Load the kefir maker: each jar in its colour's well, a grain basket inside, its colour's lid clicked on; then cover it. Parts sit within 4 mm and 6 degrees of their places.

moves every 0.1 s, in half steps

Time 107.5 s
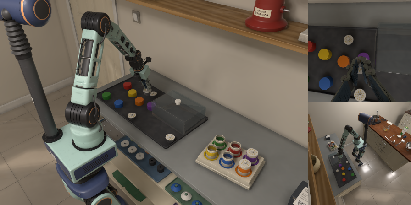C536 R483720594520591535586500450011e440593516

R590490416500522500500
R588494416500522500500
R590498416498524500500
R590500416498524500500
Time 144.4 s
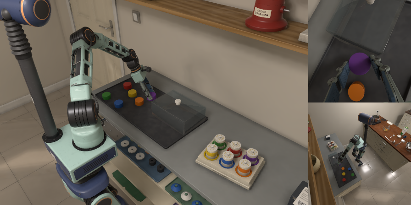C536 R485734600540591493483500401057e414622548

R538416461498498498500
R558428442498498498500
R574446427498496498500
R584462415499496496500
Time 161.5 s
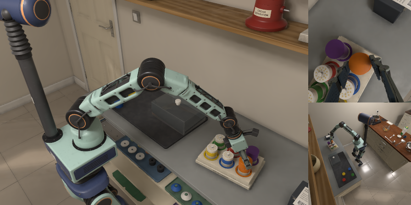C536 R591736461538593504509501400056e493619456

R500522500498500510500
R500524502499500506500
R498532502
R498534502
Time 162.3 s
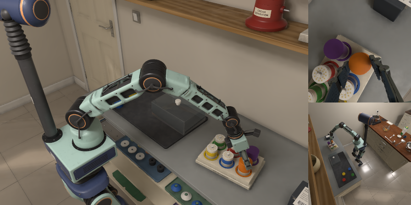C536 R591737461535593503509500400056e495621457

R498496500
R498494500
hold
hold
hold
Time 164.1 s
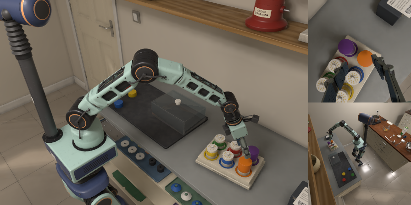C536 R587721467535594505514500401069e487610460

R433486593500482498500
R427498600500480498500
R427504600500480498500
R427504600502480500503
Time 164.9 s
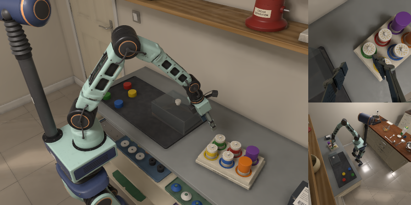C536 R555720510535592516543500410072e471595475

R425506599502478500500
R425504599502478498500
R425502599502480498500
R425502601502480498500
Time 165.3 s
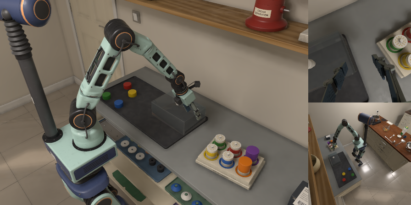C536 R539721533534591523556500417072e465592484

R425504599502480498500
R425504601502478498500
R425504601502478498500
R425506599502480500500
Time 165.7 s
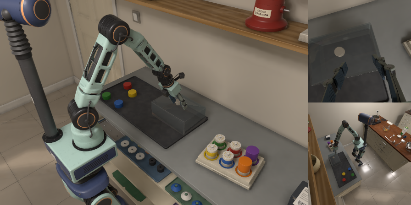C536 R522722555531591529569499428072e459591495

R423508601502480500500
R425508599502480498500
R425510599504478499500
R425512599504478499503
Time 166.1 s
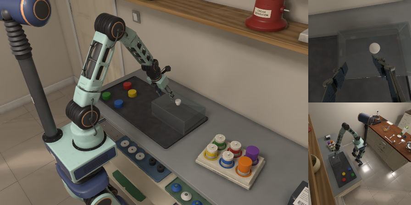C536 R506724577527590535579500439072e454593507

R425514599502480498500
R425516597502480498500
R423516599504480499500
R425518597504480499500
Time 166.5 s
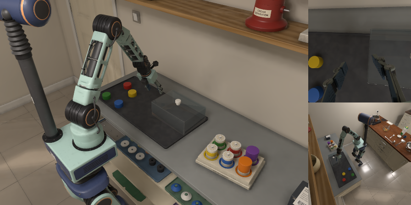C536 R490727599522589540588500452073e449598519

R425520597504480499500
R425522597504480499500e492538549
R425522599504478501500e494542550
R427522598504480501500e490544551
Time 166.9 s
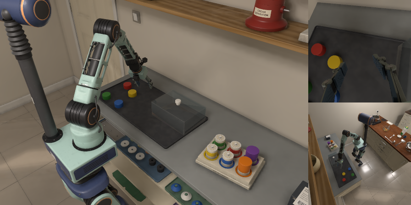C536 R473732621516588545594500466075e446607531

R425520597504480499500
R428522596504480499500
R425522597504480499500
R428522596504480499500
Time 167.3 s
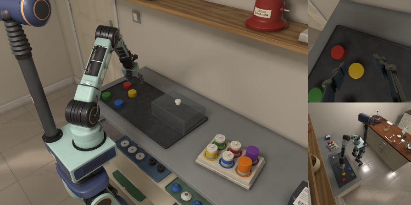C536 R457737643509587548598500481075e443619543

R431520592504480501500
R439518582504482501500
R455514562504486501500
R469508543504492499500
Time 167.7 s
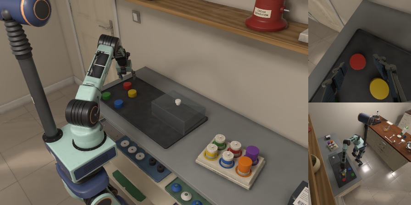C536 R444741661503586550600500494075e441633552

R485502522502496500500
hold
R504500499502500500500
hold
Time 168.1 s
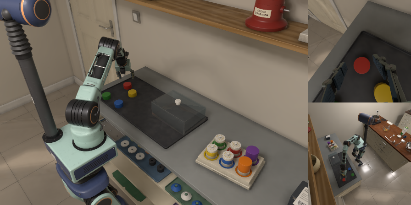C536 R442741664502586551600500496075e441635553

hold
R500518502
R500538502
R500552500
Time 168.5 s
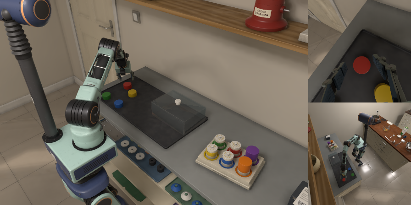C536 R442746664502586551600500496075e441638554

R500554498
R500548500
R498538500
R500520500
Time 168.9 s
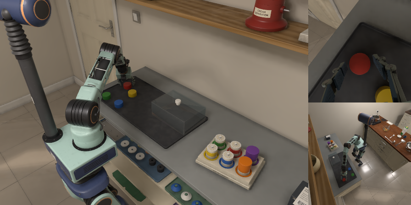C536 R442756664502586551600500496075e440645556

R500506500
hold
R500500500500500500472
hold
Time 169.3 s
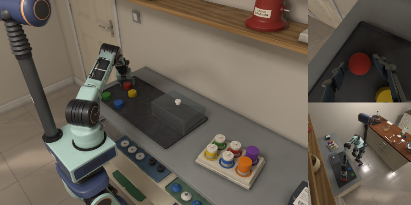C536 R442757664502586552600500496073e440645557

hold
hold
hold
hold
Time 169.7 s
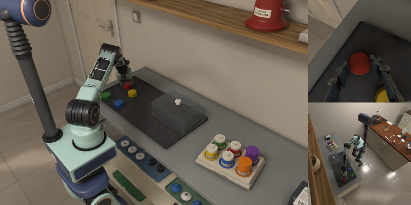C536 R442757664502586552600500496056e440645556

hold
hold
R500480498
R503456496
R513432484500504500500
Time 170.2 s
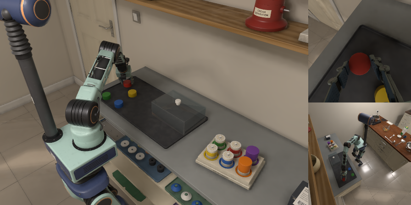C536 R442750663502586552600500496056e440642555

R527424465500510500500
R551436441500516500500
R569456422500520500500
R579470412502522500500
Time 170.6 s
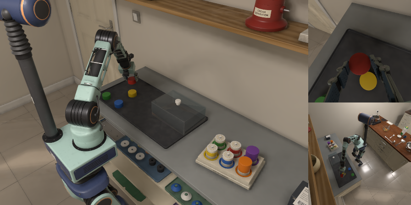C536 R454738649509585553599500483056e441624547

R578474407500524500500
R580474408500526498500
R580474408500526498500
R580474408500524498500
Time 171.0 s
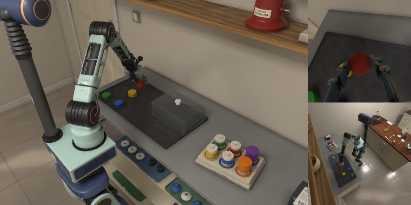C536 R471732628519584551594500465056e440610537

R580474408500524498500
R580474408500526500500
R579474410500526500500
R580472408500524498500
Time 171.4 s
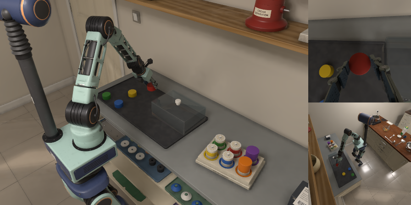C536 R488726608529583548585500448056e440601527

R580472408502524498500
R579474410502524498500
R579478410500524498500
R580480408500526498500
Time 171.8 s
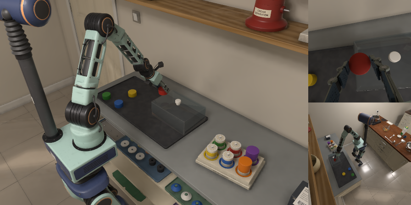C536 R505720587538582543574501433056e442595517

R580482408500526498500
R580488408500524498500
R582492406501526496500
R582498404501526496500
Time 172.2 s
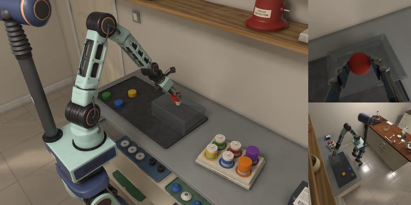C536 R523718566547581536560500420056e446592510

R580500406500524498500
R580506406500524498500
R580510406500526498500
R580510406501526496500e531512498
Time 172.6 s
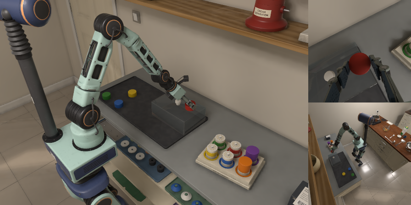C536 R540719545554580527544500410056e453593506

R580510406501526496500e535514497
R580510406501526496500e538516491
R580510406500526498500e543518490
R580508406500524498500
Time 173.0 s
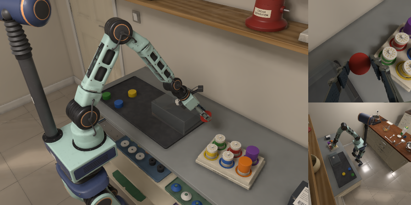C536 R558721524560579516526500403056e462596503

R578508404501524496500
R578510404499526496500
R578510407499526496500
R575508413500524498500
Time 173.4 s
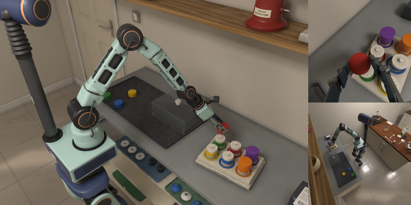C536 R575724503563577504507500400056e473601500

R567508418500522498500
R551506437498516498500
R533504460499510496500
R516500481
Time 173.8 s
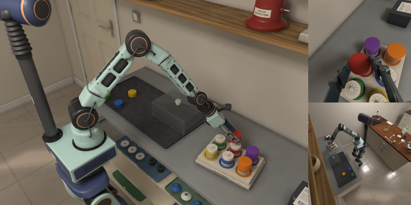C536 R585725491565576498496500400056e480606496

hold
hold
hold
R500514498
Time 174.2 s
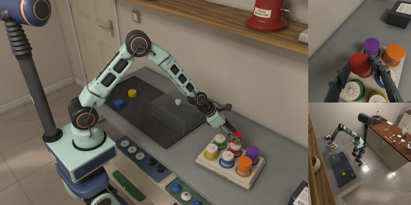C536 R585725491565576498497500400056e480606496

R500528498
R500534498
R498530500
R500524500
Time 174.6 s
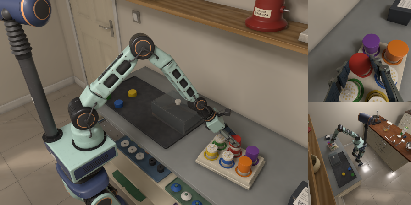C536 R585732490565576498497500400056e484610498

R502520500
R506510501
R510504500
R508506500501500506500
